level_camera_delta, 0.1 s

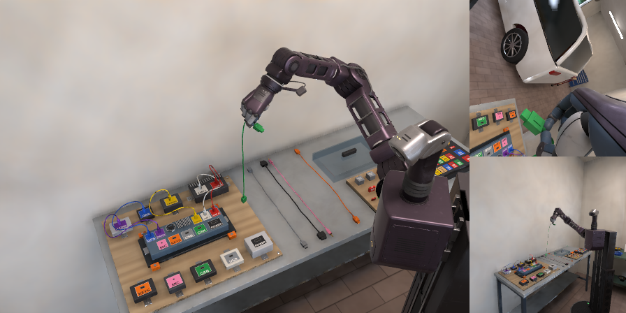R 5 748 998, -33 93 14, -57 -8 -82, 0, tips 14 31 91, 16 44 92, 6 38 52, -8 36 47, -18 35 43. Base. Camera 1311, -4 65 75, 100 6 0

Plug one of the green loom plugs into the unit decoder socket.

R492496549501507500501t503513492i502488492r500499500l500500500 B500500500
